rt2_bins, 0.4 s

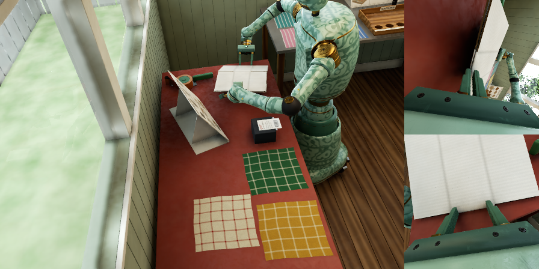R 407 -316 18, 15 80 -58, 98 -18 1, 64. L 488 115 129, -14 -81 -57, -10 -56 82, 6. Base. Camera 606 1687 1353, 6 -72 -70, -99 3 -11

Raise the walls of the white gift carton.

0 128 128 128 128 128 128 106 127 125 135 128 128 128 237 128 128 128
